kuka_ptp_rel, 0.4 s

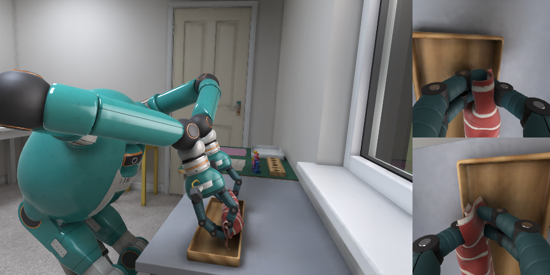R joints 110 101 -82 126 -105 61 57, 525 -322 43, 43 1 -90, -90 -2 -43, 0, tips 0 -10 145, 12 3 147, -12 7 144. L joints 149 19 -107 89 -90 65 103, 521 -126 46, 44 2 -90, 90 3 44, 0, tips 0 12 146, 12 -2 146, -12 -6 147. Torso joints 304. Base. Camera 582 -887 335, -18 97 -14, 98 19 5

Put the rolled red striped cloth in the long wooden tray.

R: PTP_REL {A1 5.60, A2 -7.44, A3 -4.57, A4 -12.10, A5 17.92, A6 12.43, A7 -10.83}
L: PTP_REL {A1 -7.79, A2 0.65, A3 6.84, A4 -11.98, A5 16.36, A6 6.43, A7 -18.65}
L: SET_thumb({thumb_x 0.0, thumb_y 0.9, thumb_z 0.1})
L: SET_index({index_x 0.0, index_y -1.0, index_z 1.0})
L: SET_middle({middle_x 0.0, middle_y -1.0, middle_z 1.0})
